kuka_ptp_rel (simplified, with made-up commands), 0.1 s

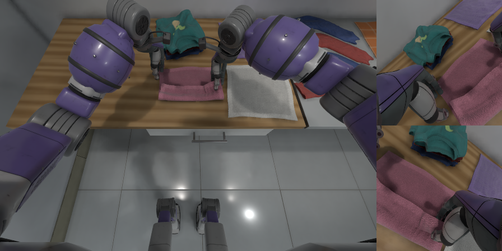R joints 86 29 -68 85 54 -85 51, 531 -101 800, -44 1 -90, 90 -1 -44, 17, tips 15 30 124, 21 62 125, 4 62 125, -13 62 122. L joints 68 19 -35 93 28 -95 27, 556 108 837, -26 3 -97, -96 13 26, 32, tips 15 -23 124, 21 -70 125, 4 -70 125, -13 -71 121. Torso joints 406. Base. Head 0 66. Camera 154 0 1262, 41 0 -91, 0 -100 0

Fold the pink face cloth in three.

R: PTP_REL {A1 0.23, A2 -0.08, A3 0.12, A4 -0.35, A5 0.16, A6 -0.07, A7 -0.31}
R: GRIP(23.4)
R: SET_thumb({thumb_x 0.1, thumb_y -4.7, thumb_z -0.1})
R: SET_index({index_x 0.0, index_y 4.9, index_z -0.1})
R: SET_middle({middle_x 0.0, middle_y 4.5, middle_z 0.0})
R: SET_ring({ring_x 0.0, ring_y 4.7, ring_z 0.0})
L: GRIP(31.9)
